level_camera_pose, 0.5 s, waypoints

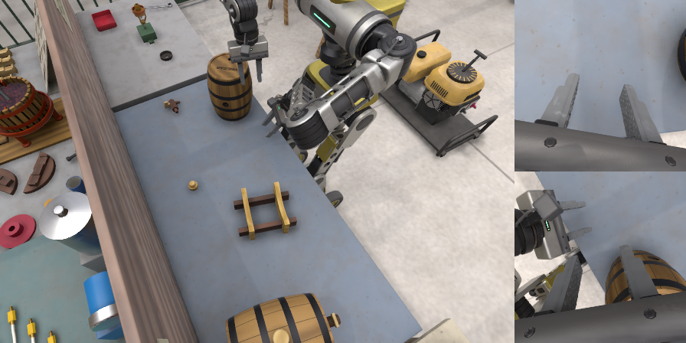R -29 659 725, 6 98 -20, -97 2 -22, 42. L 24 863 688, -56 82 -12, -22 -1 97, 45. Base. Camera 1708, -1 86 50, 100 1 0
R493665431506598480403502478042 L506716422444582488478499597045 B500500500

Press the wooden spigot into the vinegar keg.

B501500465
